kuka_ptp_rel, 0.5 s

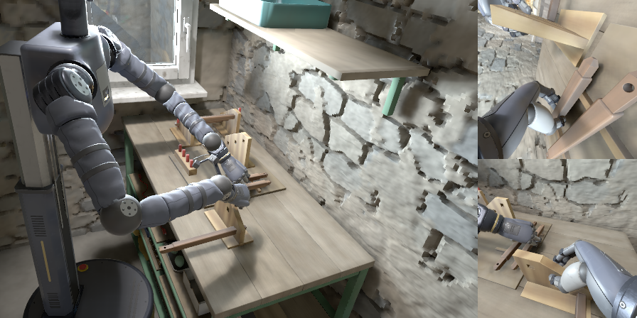R joints 37 42 -58 92 71 -37 23, 534 -98 119, -18 52 -84, 94 34 1, 13, tips 16 31 124, 24 59 126, 6 60 125, -10 43 56, -22 42 51. L joints 43 29 -75 80 19 -31 -7, 604 88 40, 53 22 -82, -38 93 0, 17, tips 15 -30 124, 24 -62 125, 6 -63 125, -10 -40 62, -21 -39 56. Torso joints 819. Base. Camera 368 -1132 907, 14 85 -51, 99 -10 12

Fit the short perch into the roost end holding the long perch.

R: GRIP(0.5)
L: PTP_REL {A1 0.88, A2 0.97, A3 0.06, A4 2.33, A5 0.99, A6 -1.71, A7 -0.10}
L: GRIP(2.9)
L: SET_ring({ring_x 0.1, ring_y -1.0, ring_z -3.1})
L: SET_little({little_x -0.5, little_y -0.8, little_z -3.4})
